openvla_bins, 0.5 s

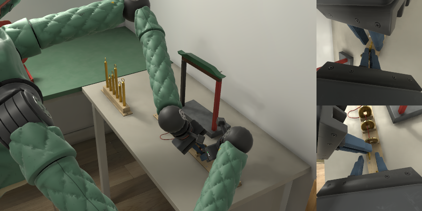R 176 176 1354, -32 33 89, 87 -26 41, 34. L 158 160 1372, 55 56 62, -71 71 -1, 6. Camera 938, 0 -84 -55

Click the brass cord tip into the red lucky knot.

144 137 102 128 128 128 80 137 140 127 128 128 128 1
